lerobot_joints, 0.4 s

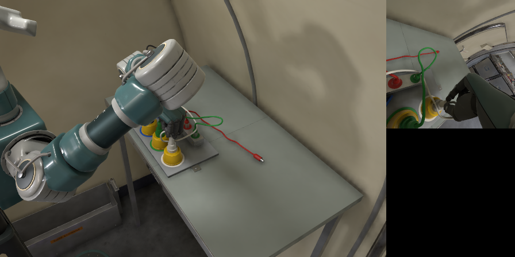R joints 135 25 -126 122 -78 94 -37, 420 -123 112, -10 -5 -99, 43 -90 1, 0, tips 15 36 124, 17 54 126, 6 44 69, -10 41 61, -22 40 56. Torso joints 628. Base. Camera -13 -707 794, 49 56 -67, 75 -66 0
{"j1.pos": 134.7, "j2.pos": 24.6, "j3.pos": -126.3, "j4.pos": 122.1, "j5.pos": -77.8, "j6.pos": 93.8, "j7.pos": -37.1, "grip.pos": 0, "thumb_x.pos": 14.8, "thumb_y.pos": 35.9, "thumb_z.pos": 124.3, "index_x.pos": 16.7, "index_y.pos": 53.9, "index_z.pos": 126.0, "middle_x.pos": 6.5, "middle_y.pos": 43.7, "middle_z.pos": 69.5, "ring_x.pos": -9.9, "ring_y.pos": 41.1, "ring_z.pos": 61.4, "little_x.pos": -21.8, "little_y.pos": 40.1, "little_z.pos": 55.9, "t1.pos": 628.4, "forward.pos": 0.0, "left.pos": 0.0, "turn_left.pos": 0.0}

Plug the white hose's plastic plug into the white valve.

{"j1.pos": 135.0, "j2.pos": 24.7, "j3.pos": -126.1, "j4.pos": 122.3, "j5.pos": -77.4, "j6.pos": 94.1, "j7.pos": -37.1, "grip.pos": 0, "thumb_x.pos": 16.2, "thumb_y.pos": 45.0, "thumb_z.pos": 121.7, "index_x.pos": 18.0, "index_y.pos": 45.1, "index_z.pos": 123.1, "middle_x.pos": 6.5, "middle_y.pos": 43.7, "middle_z.pos": 68.5, "ring_x.pos": -9.9, "ring_y.pos": 41.3, "ring_z.pos": 61.7, "little_x.pos": -21.5, "little_y.pos": 40.1, "little_z.pos": 55.9, "t1.pos": 629.2, "forward.pos": 0.0, "left.pos": 0.0, "turn_left.pos": 0.0}
